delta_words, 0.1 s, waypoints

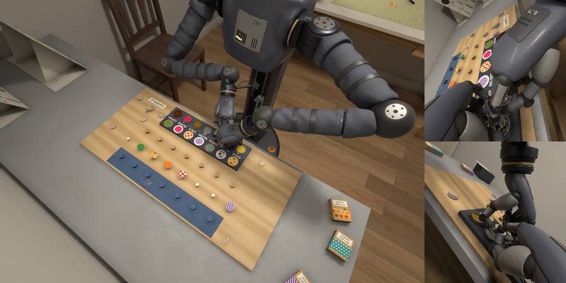R 64 743 534, -5 94 -34, -14 -34 -93, 0, tips 33 78 94, 28 110 121, 5 41 64, -10 37 58, -22 37 55. L 63 734 470, 0 100 0, 99 0 -17, 22, tips 17 -21 107, 17 -72 108, 6 -43 74, -9 -40 66, -21 -39 59. Base. Camera 1582, 0 84 54, 100 -1 0

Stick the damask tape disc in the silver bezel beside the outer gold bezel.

R right 1 down 4 tipaway 0t500500500i500499501m500500501r500500501l501500501 L right 1 tipaway 0t500500500i500500500m500500500r500500500l500500500 B500500500
